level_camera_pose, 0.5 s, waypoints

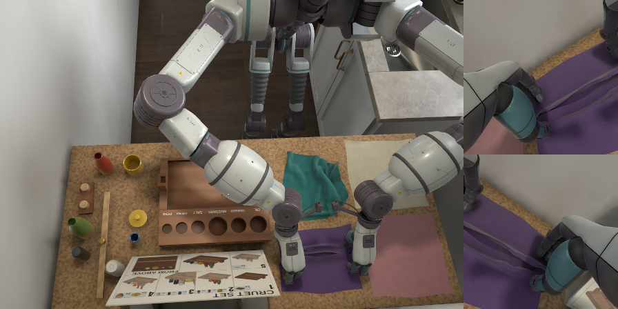R 221 1194 165, 1 100 0, 10 0 -99, 42, tips 21 28 153, 30 89 155, 6 90 154. L 420 1194 184, 0 100 -1, -11 1 99, 44, tips 21 -26 153, 30 -90 154, 6 -90 154. Base. Camera 1214, 3 91 41, 100 -3 0
R555798291501600500510500401042t500500500i500500500m500500500 L605798296500600499489501599044t500500500i500500500m500500500 B500500500

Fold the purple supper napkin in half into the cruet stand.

R555799291501600500511500401025t501508499i500490500m500491500 L605799296500600500490500599021t501495500i500508500m500509500 B499500500
